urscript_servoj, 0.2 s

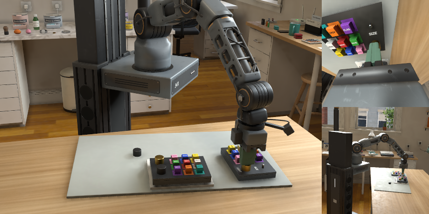R joints 37 63 70 0 47 -71, 509 -339 861, 0 0 -100, 57 -83 0, 0. Torso joints 572. Base. Camera 664 -1269 1392, -38 84 -38, 91 41 1
servoj([0.6465, 1.1016, 1.2253, -0.0022, 0.8157, -1.2454])
rq_move(255)
set_torso([0.572])
set_base([0.000, 0.000, 0.0000])

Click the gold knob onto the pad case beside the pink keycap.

servoj([0.6467, 1.0956, 1.2357, -0.0017, 0.8121, -1.2459])
rq_move(254)
set_torso([0.571])
set_base([0.000, 0.000, 0.0003])
